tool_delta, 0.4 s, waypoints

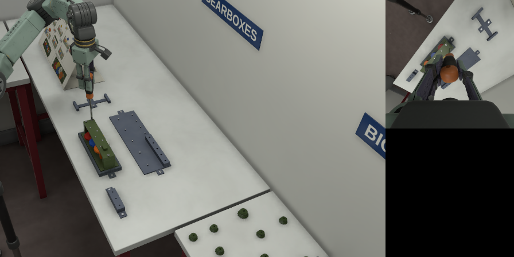R -271 877 1200, 0 100 0, 29 0 96, 31. Base. Camera 1921, 6 66 75, 100 -9 0

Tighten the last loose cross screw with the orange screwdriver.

R500500496500500489471 B500500500
